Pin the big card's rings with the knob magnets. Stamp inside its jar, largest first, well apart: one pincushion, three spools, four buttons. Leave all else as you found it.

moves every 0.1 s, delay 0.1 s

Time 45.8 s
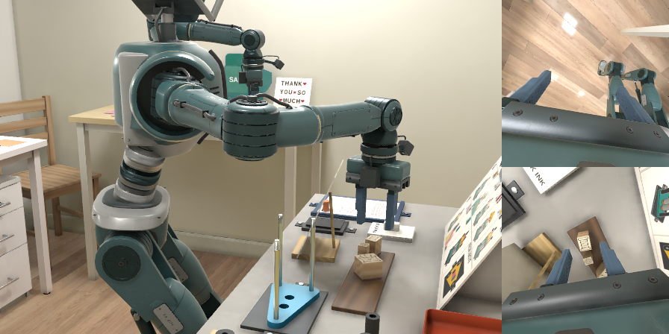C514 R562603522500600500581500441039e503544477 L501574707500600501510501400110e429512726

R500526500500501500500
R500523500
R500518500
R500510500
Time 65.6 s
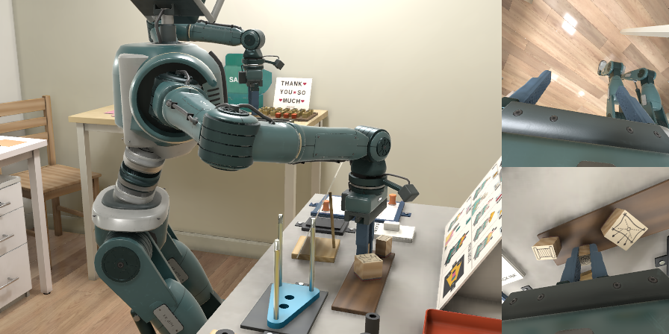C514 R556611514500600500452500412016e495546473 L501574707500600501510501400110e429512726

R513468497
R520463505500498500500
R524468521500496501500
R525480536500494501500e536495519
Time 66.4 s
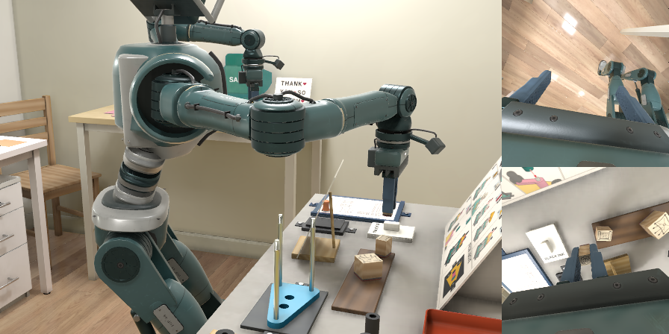C514 R573596538500600500463500407016e518544488 L501574707500600501510501400110e429513726

R499504556500496500500
R486506553
R473506548
R461506537
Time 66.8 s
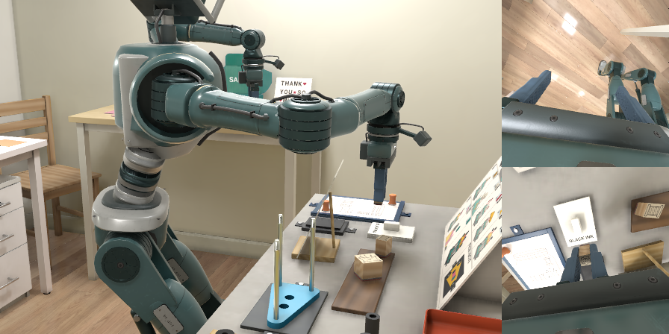C514 R569598557500600500467499406016e525545496 L501574707500600501510501400110e429513726

R452506523e497502496
R452513511e493502491
R461525505e493508492
R475530502e495513496
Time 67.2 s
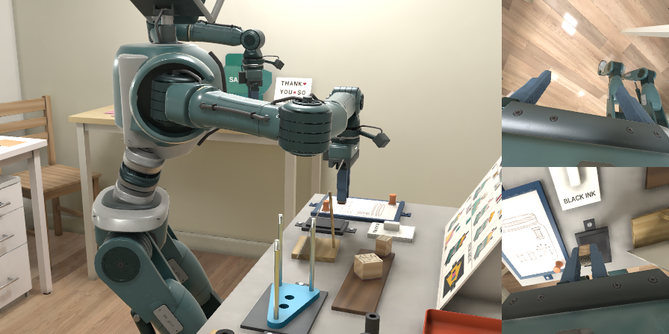C514 R549604567500600500467500406016e525548496 L501574707500600501510501400110e429513726

R489524500
R497516499
R500510500
R501506500
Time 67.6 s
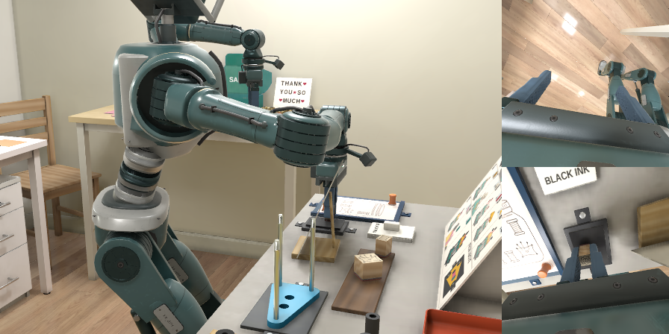C514 R546612567500600500467500406016e524551496 L501574707500600501510501400110e429512726

hold
hold
R501500500
R501494501
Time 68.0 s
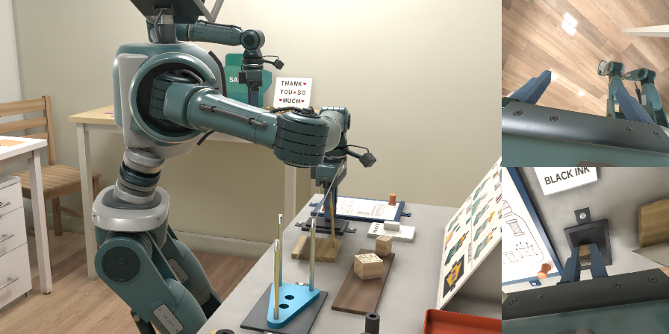C514 R546612567500600500467500406016e524551496 L501574707500600501510501400110e429512726

R506486506
R513482513
R525487524
R534495534
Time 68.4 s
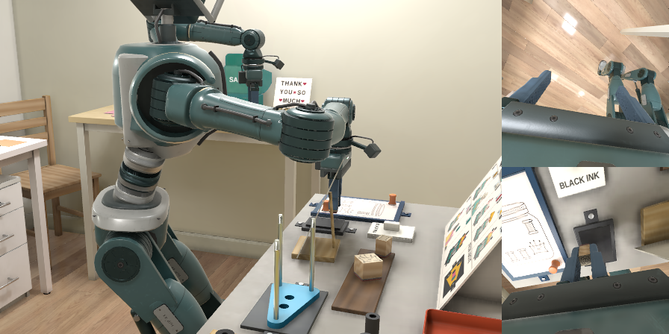C514 R552606572499600500467500406016e529550501 L501574707500600501510501400110e429512726

R540499540
R540501540
R537505537
R531510531
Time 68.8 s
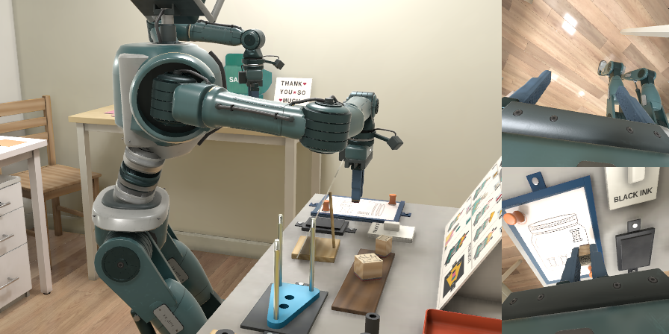C514 R568607588499600500467499406016e538550520 L501574707500600501510501400110e429512726

R519515519
R509518508
R503515501
R500510500
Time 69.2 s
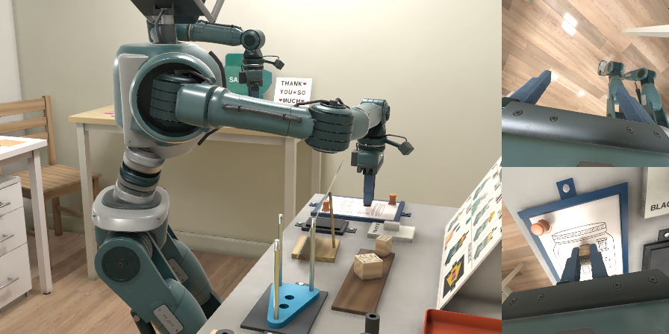C514 R573613593499600500467500406016e539553527 L501574707500600501510501400110e429512726

hold
R500502500
hold
hold
R500496500
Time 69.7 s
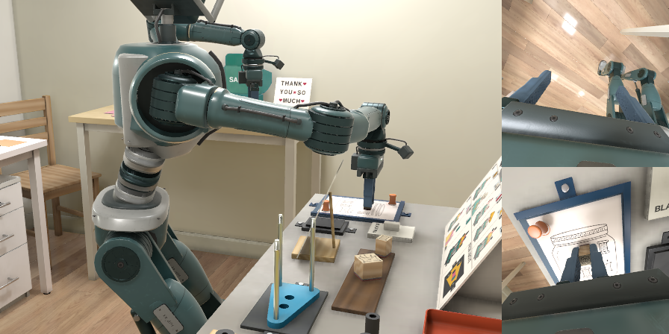C514 R573614593500600500467500406016e539554527 L501574707500600501510501400110e429512726

R498490498
R492482492
R484479484
R474484473
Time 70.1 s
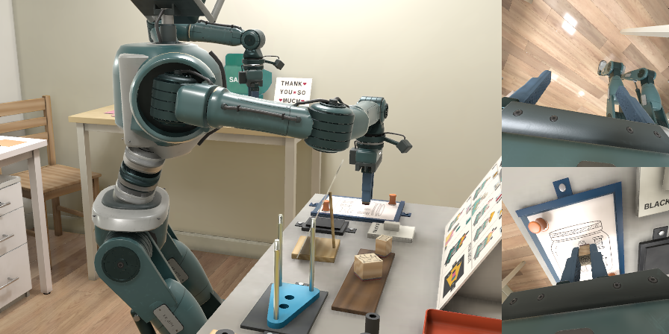C514 R570608590500600500467500406016e538551522 L501574707500600501510501400110e429512726

R466493465
R461500460
R460502460e476497455
R464504465
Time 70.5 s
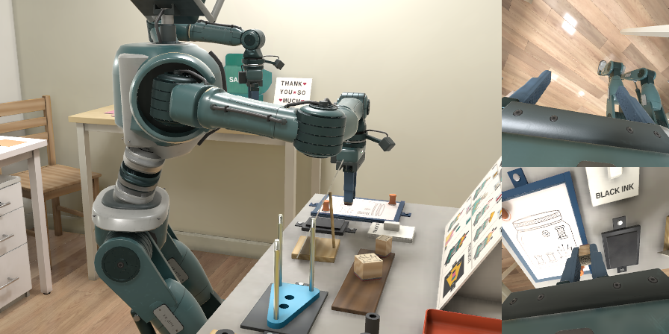C514 R555606575500600500467500406016e530550504 L501574707500600501510501400110e429512726

R471507471
R483512483
R493514493
R499512498
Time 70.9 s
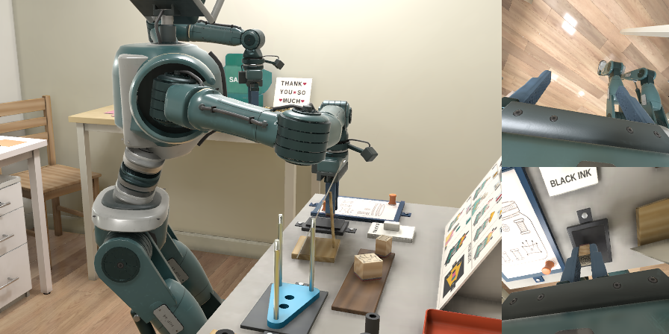C514 R546610567500600500467500406016e524551496 L501574707500600501510501400110e429513726

R500509499
hold
R500503500
hold
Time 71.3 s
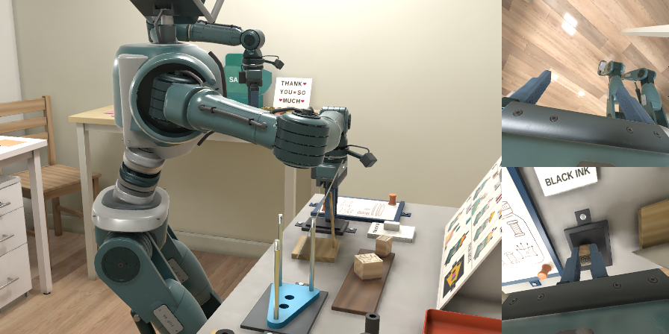C514 R547612566500600500467500406016e524552495 L501574707501600501510501400110e429513726

hold
R500499500
R501493502
R506486509
R512484519
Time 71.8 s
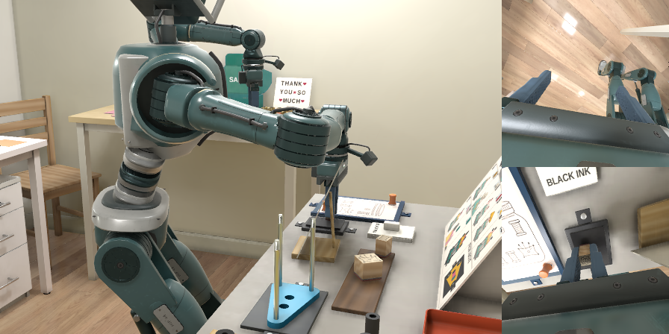C514 R547609568500600500466500406016e525551497 L501574707500600501510501400110e429513726

R522489532
R529496542
R533499547
R533500547
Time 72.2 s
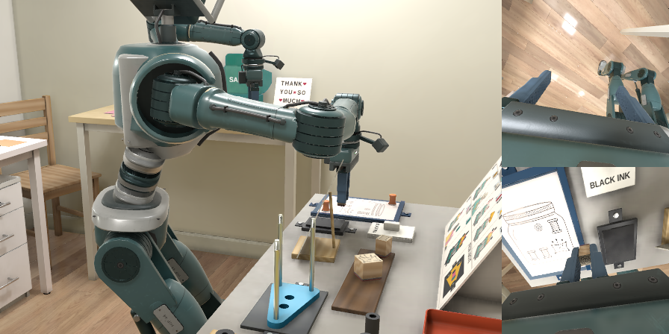C514 R556606581499600500467499406016e532550508 L501574707500600501510501400110e429513726

R530504544
R525510538
R516516523
R508518510
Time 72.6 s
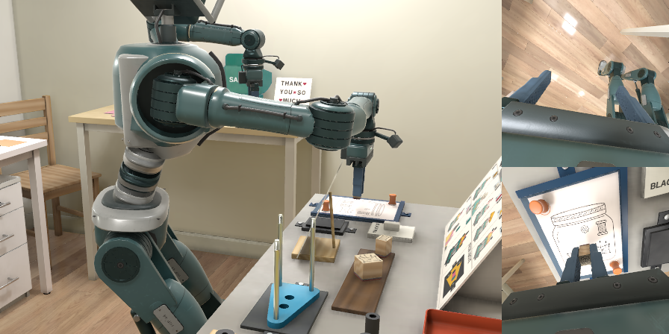C514 R568609598499600500467499406016e540551528 L501574707500600501510501400110e429513726

R502515502
R500510500
R500505499
hold
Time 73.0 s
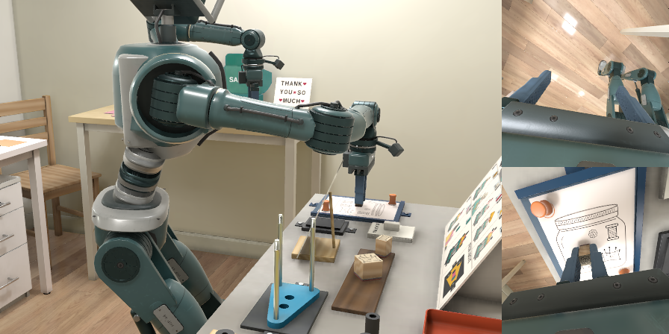C514 R569614600500600500467500406016e540554531 L501574707500600501510501400110e429513726

hold
R500497499
R499491498
R495482491
R488478482
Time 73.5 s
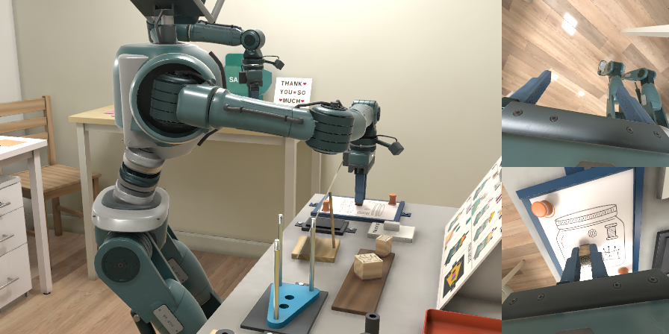C514 R568611599500600500467500406016e540552529 L501574707500600501510501400110e429513726

R478484468e491490463
R471494458e485493453
R467499452
R467501452
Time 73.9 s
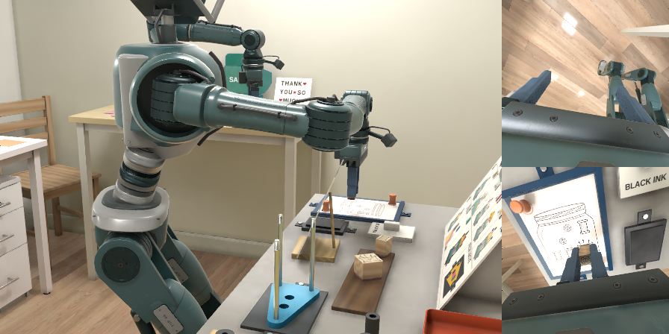C514 R559606585500600500467500406016e534549511 L501574707500600501510501400110e429513726

R469503456
R474507463
R484512477
R493515490
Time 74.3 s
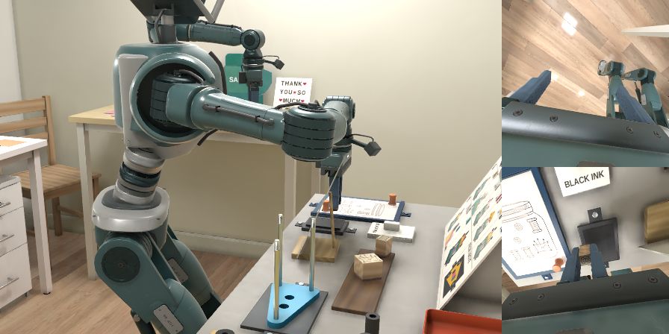C514 R547608568500600500466500406016e525550496 L501574707500600501510501400110e429513726

R499513498
R501509500
hold
R500503500
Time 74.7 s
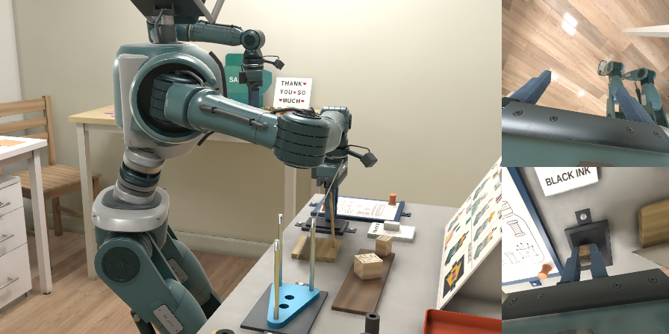C514 R547612567500600500467500406016e524552496 L501574707501600501510501400110e429512726

hold
hold
R500499500
R500494501
R505487506
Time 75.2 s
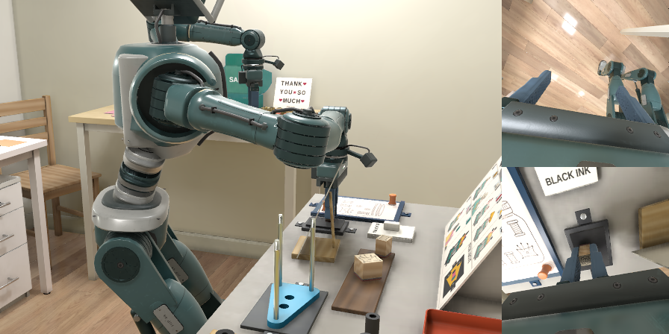C514 R547611567500600500467500406016e524551496 L501574707500600501510501400110e429513726

R511483513
R521488525
R529496536
R534500541
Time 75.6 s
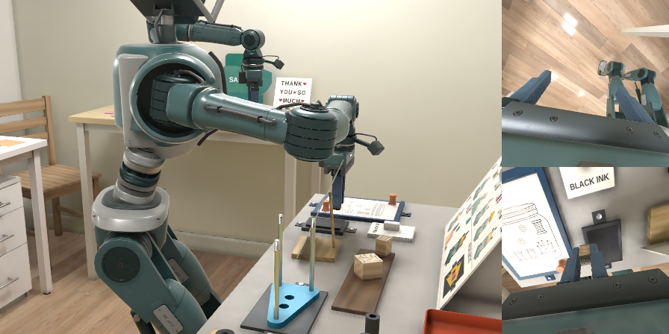C514 R554606576499600500467499406016e531550506 L501574707500600501510501400110e429513726

R536500542
R536499542
R535500541
R531506536
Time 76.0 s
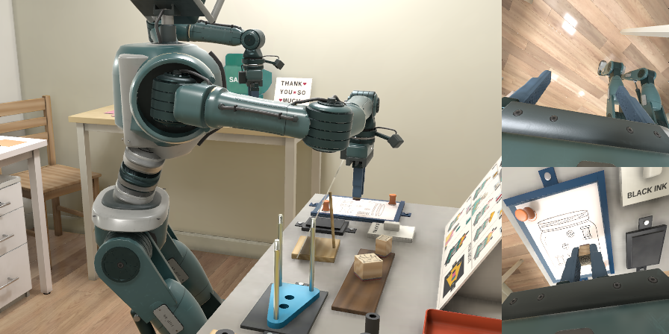C514 R569606594499600500467499406016e539550526 L501574707500600501510501400110e429512726

R525513529
R515517517
R506517507
R501513501
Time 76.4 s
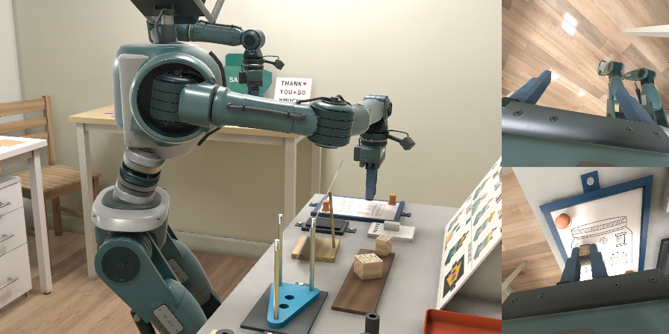C514 R576612602499600500467500406016e541553536 L501574707500600501510501400110e429512726

R500509499
hold
hold
R500498499
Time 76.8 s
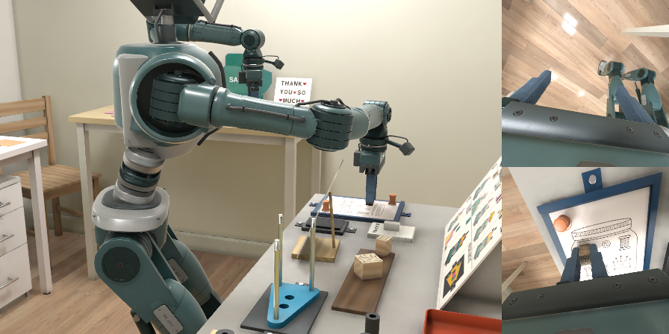C514 R576614602500600500467500406016e541554536 L501574707500600501510501400110e429512726

R499493498
R496483494
R490477487
R479483475
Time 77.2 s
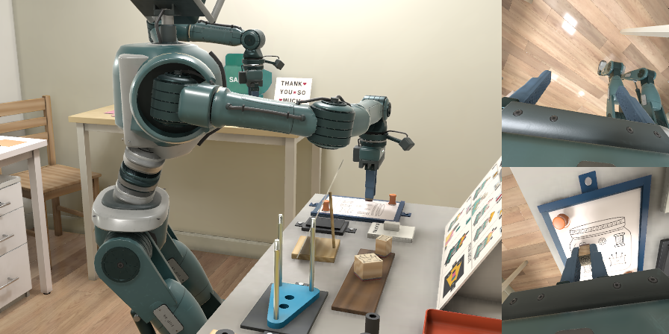C514 R574608599500600500467500406016e540551533 L501574707500600501510501400110e429513726

R470493465e490495456
R465499459e486495452
R464500457e482498452
R464500457
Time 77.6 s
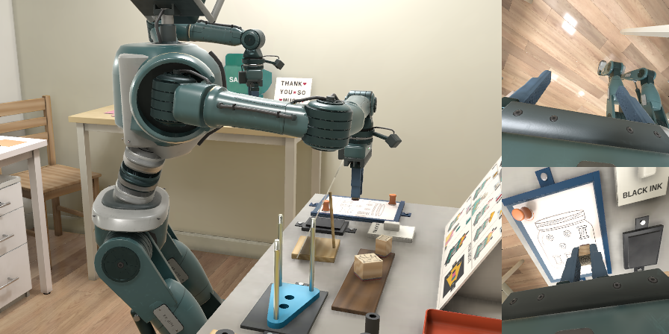C514 R563606586500600500467500406016e537549518 L501574707500600501510501400110e429512726

R465501458
R470504464
R476509472
R486512483
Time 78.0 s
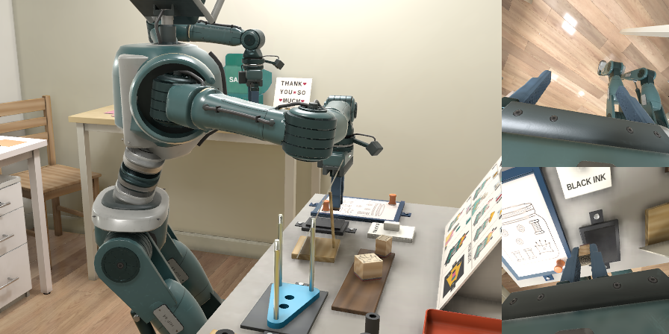C514 R548607568500600500467500406016e526550497 L501574707500600501510501400110e429513726

R494514493
R499512499
R500508500
R500504500
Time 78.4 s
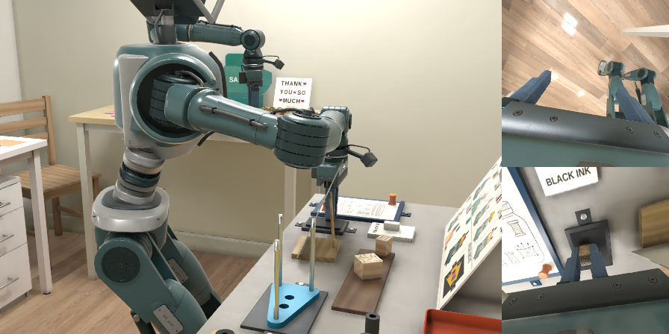C514 R547612567500600500467500406016e524552496 L501574707500600501510501400110e429513726

hold
hold
R500499500
R500494501
R504487507
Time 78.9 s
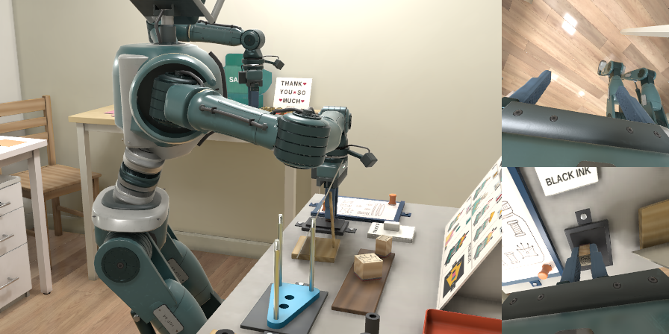C514 R547611567500600500467500406016e524552496 L501574707500600501510501400110e429513726

R509483515
R518488528
R525495539
R528500546
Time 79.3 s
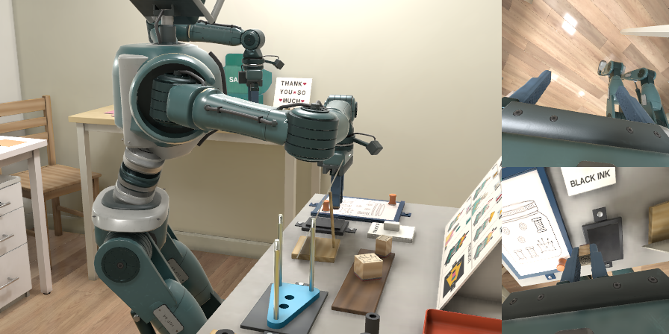C514 R553606577499600500467499406016e532550506 L501574707500600501510501400110e429513726

R529500547
R529500547e519496549
R528501545
R524506540
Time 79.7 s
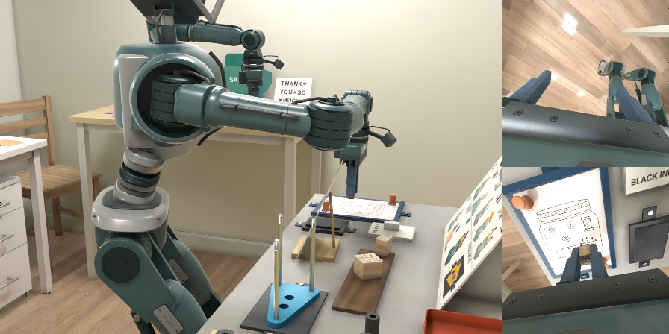C514 R564606594499600500467499406016e538550522 L501574707500600501510501400110e429513726

R519513531
R512516518
R506517507
R502513501
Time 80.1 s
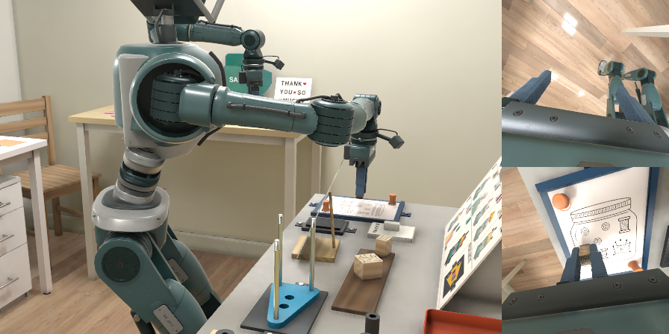C514 R570612606499600500467499406016e541552537 L501574707500600501510501400110e429513726

R500508500
R500504500
hold
hold
R499498500
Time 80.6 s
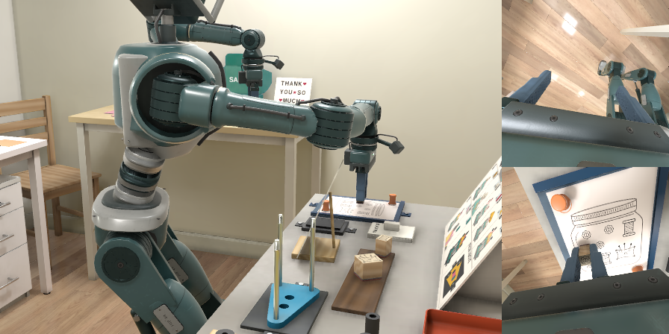C514 R571614606500600500467500406016e541553538 L501574707500600501510501400110e429512726

R499491499
R500475498
R501462494
R502460481
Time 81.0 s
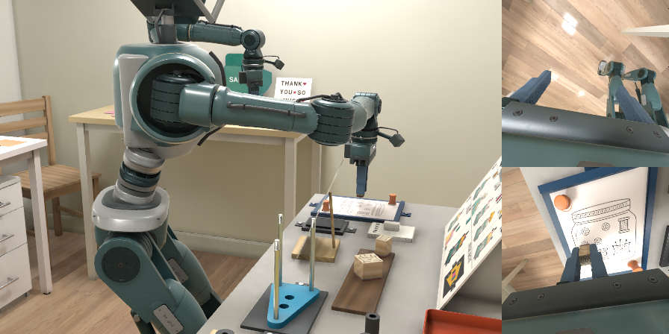C514 R571607605500600500467500406016e541551537 L501574707500600501510501400110e429513726

R503467465
R504480452
R504492446
R505498443
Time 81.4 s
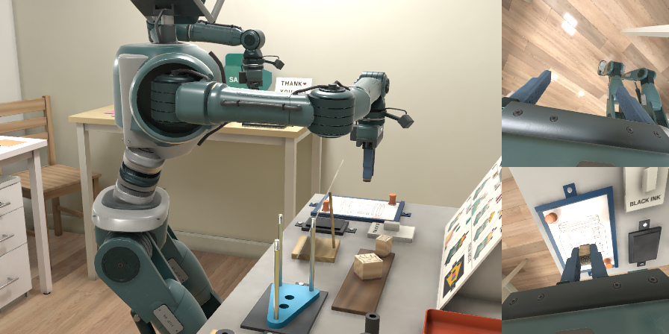C514 R572595587500600500466500406016e538545520 L501574707500600501510501400110e429513726

R505500443
R505500443
R504500443
R502500443
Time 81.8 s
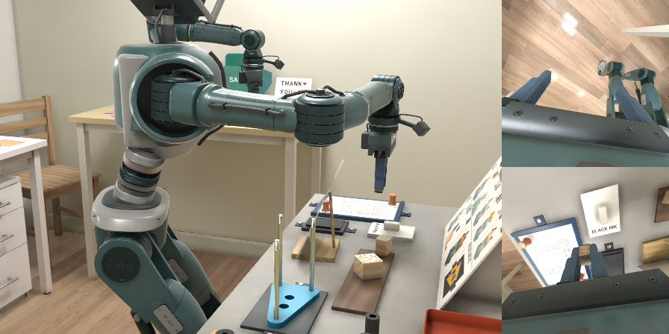C514 R574595566500600500467500406016e532545507 L501574707500600501510501400110e429513726

R500500443500501500500
R496500443500503500500
R491500444499504500500
R486500445499505500500
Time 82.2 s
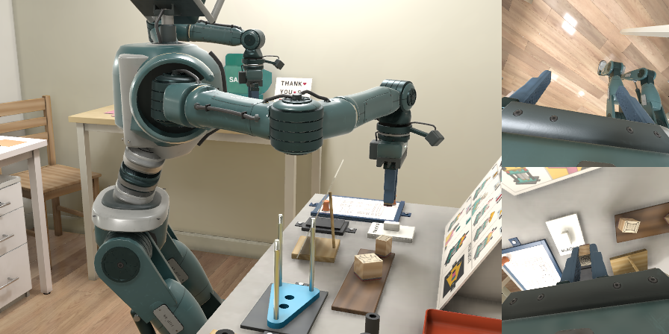C514 R573595539500600500463500407016e518545488 L501574707500600501510501400110e429513726

R483500446500506500500
R480502447500507500500
R478507451500507500500
R477522465500506500500
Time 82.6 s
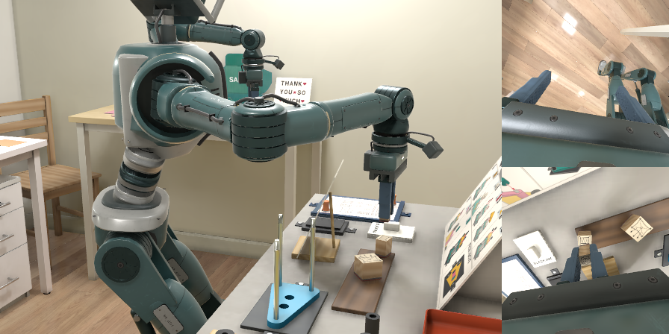C514 R565596517500600500455500411016e502544476 L501574707500600501510501400110e429513726

R479535481
R484538494499501501500
R490531500
R494521502
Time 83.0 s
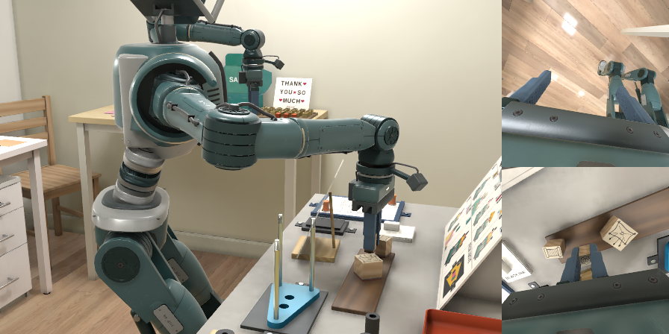C514 R558610512499600499452499412016e495547473 L501574707500600501510501400110e429513726

R498512501
R500505500
hold
hold
R500501500500500500516
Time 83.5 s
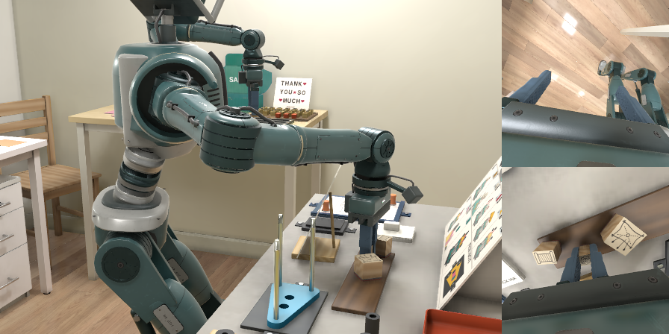C514 R557613513500600500452499412016e495547473 L501574707500600501510501400110e429513726

Re501496500
hold
R501499500
R500495500
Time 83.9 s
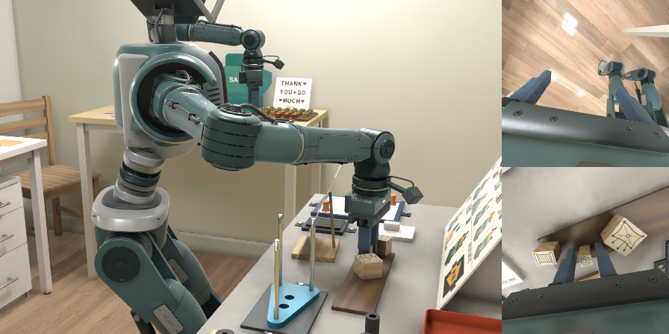C514 R557613512500600499452499412032e495546473 L501574707500600501510501400110e429512726

R500488500
R501480500
R503475499
R508470501
